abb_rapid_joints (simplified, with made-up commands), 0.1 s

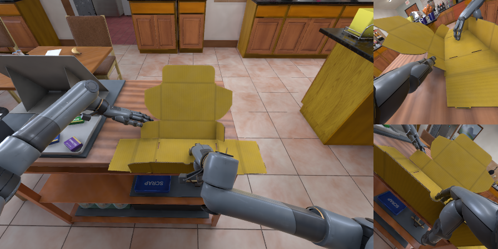R joints 23 42 -61 131 2 -81 69, 452 -37 863, 8 6 -100, 99 15 8, 96, tips 18 -8 122, 29 106 123, 6 109 124, -18 107 121. L joints 44 50 -33 71 101 -77 -50, 616 245 864, -18 -13 -97, -38 92 -6, 28, tips 58 -103 74, 33 -142 97, 6 -153 101, -22 -144 97. Torso joints 640. Base. Head 0 45. Camera 129 0 1398, 71 0 -71, 0 -100 0
T_ROB_R: MoveAbsJ [22.8,42.4,-60.6,130.9,2.4,-80.8,69.5], v10, fine, tool0;
T_ROB_R: g_MoveTo 96.0;
T_ROB_R: Set_thumb [17.9,-7.9,122.3];
T_ROB_R: Set_index [29.0,105.8,123.2];
T_ROB_R: Set_middle [5.6,108.6,124.1];
T_ROB_R: Set_ring [-18.0,107.3,120.9];
T_ROB_L: MoveAbsJ [43.9,49.7,-33.5,71.3,100.7,-76.6,-49.6], v10, fine, tool0;
T_ROB_L: g_MoveTo 27.9;
T_ROB_L: Set_thumb [58.1,-103.2,73.9];
T_ROB_L: Set_index [33.3,-142.3,96.7];
T_ROB_L: Set_middle [5.6,-152.8,101.3];
T_ROB_L: Set_ring [-21.8,-144.0,97.2];
Set_torso [640.3];
Set_base [0.0,0.0,0.0];
Set_head [0.0,45.0];

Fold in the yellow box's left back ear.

T_ROB_R: MoveAbsJ [23.0,42.2,-60.1,129.9,5.2,-81.0,68.9], v60, fine, tool0;
T_ROB_R: g_MoveTo 95.1;
T_ROB_R: Set_thumb [18.0,-7.8,122.4];
T_ROB_R: Set_index [29.4,105.8,123.1];
T_ROB_R: Set_middle [5.6,101.3,125.5];
T_ROB_R: Set_ring [-18.3,107.5,121.4];
T_ROB_L: MoveAbsJ [38.5,54.0,-31.6,81.7,102.1,-76.9,-49.7], v500, fine, tool0;
T_ROB_L: g_MoveTo 27.5;
T_ROB_L: Set_index [33.4,-142.1,97.0];
T_ROB_L: Set_middle [5.6,-152.5,101.4];
T_ROB_L: Set_ring [-21.6,-143.7,97.5];
Set_base [0.1,0.0,0.0];
